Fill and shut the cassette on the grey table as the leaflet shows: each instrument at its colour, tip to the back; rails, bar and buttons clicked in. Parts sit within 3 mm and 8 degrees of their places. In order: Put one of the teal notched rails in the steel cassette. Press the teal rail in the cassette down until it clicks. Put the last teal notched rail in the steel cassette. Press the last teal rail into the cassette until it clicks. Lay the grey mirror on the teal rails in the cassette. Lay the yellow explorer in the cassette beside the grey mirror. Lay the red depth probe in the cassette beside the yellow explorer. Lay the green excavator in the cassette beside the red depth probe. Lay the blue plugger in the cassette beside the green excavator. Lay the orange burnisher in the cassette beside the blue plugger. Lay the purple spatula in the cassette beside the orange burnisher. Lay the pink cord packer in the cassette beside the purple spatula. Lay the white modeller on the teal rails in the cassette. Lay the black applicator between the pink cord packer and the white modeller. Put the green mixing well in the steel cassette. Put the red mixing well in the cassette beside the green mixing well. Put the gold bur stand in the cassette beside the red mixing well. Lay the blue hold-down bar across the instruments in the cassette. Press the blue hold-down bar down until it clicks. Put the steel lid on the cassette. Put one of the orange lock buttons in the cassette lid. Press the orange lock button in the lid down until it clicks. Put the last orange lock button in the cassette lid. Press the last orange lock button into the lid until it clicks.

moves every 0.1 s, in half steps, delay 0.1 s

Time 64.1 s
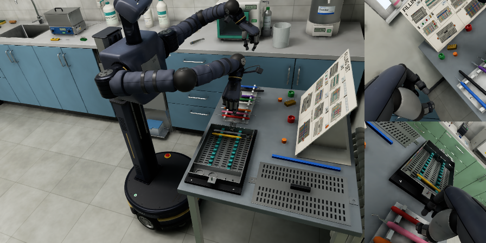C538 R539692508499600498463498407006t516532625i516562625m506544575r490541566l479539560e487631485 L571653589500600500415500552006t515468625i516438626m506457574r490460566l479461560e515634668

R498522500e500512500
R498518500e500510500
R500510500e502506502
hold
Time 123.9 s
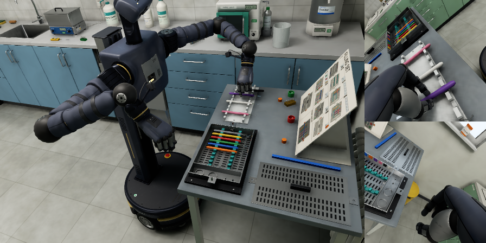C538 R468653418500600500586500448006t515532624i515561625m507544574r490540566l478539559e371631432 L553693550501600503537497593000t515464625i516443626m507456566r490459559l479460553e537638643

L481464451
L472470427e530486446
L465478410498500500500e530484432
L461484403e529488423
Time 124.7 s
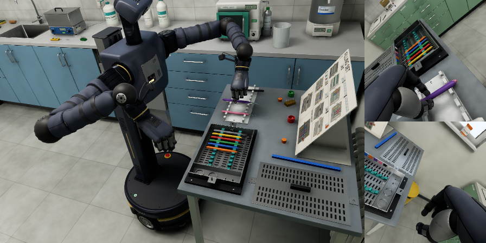C538 R468653418500600500586500448006t515532624i515561625m507544574r490540566l478539559e371631432 L540684516500600502537498593000t515464625i516443626m507456566r490459559l478459553e548633612

L460496401
L460498401e499492407
L462500401498500502500e493494406
L462502401496500501500e487500407
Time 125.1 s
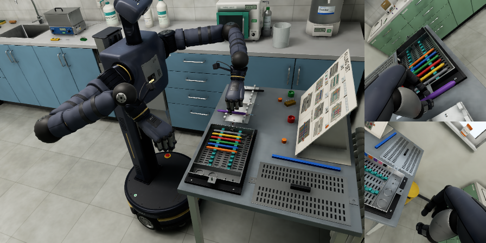C538 R468653418500600500586500448006t515532624i515561625m507544574r490540566l478539559e371631432 L531683494500600501538499593000t515464625i516443626m507456566r490459559l478459553e548632591

L460506401e480500404
L460506401
L461506403496500499500
L463510408
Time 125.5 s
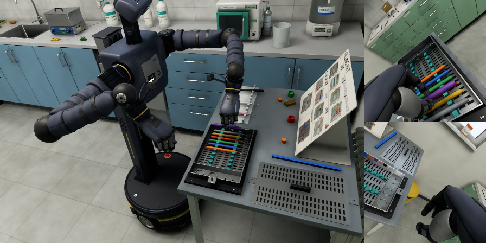C538 R468653418500600500586500448006t515532624i515561625m507544574r490540566l478539559e371631432 L522684471499600500538501593000t515464625i516443626m507456566r490459559l478459553e542633569

L467514418
L474516431e463510436
L483522453e472512459
L490526472e481516475
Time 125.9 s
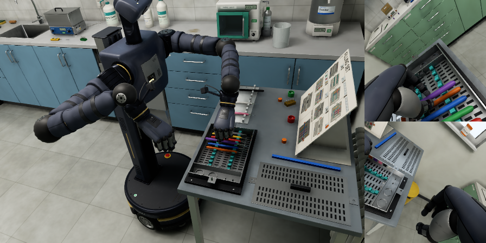C538 R468653418500600500586500448006t515532624i515561625m507544574r490540566l478539559e371631432 L515687456499600499538502593000t515464625i516443626m507456566r490459559l478459553e535635557

L498526488e491514491
L500524498498500500500
L500514502
L500504502
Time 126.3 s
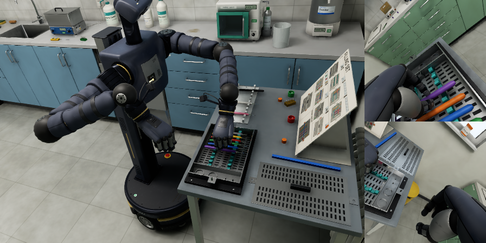C538 R468653418500600500586500448006t515532624i515561625m507544574r490540566l478539559e371631432 L514692452499600498538502593000t515464625i516443626m507456566r490459559l478459553e532638553

hold
hold
L502506500500498500500
L502514498498496500500
L500514498
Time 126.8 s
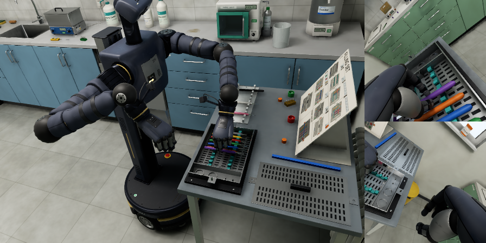C538 R468653418500600500586500448006t515532624i515561625m507544574r490540566l478539559e371631432 L514693452499600498537502593000t515464625i516443626m507456566r490459559l478459553e532639553

L500510500
L500508502
L500506502t500494498i501506498r500499499
L500502500t500498499i500502499r500500499
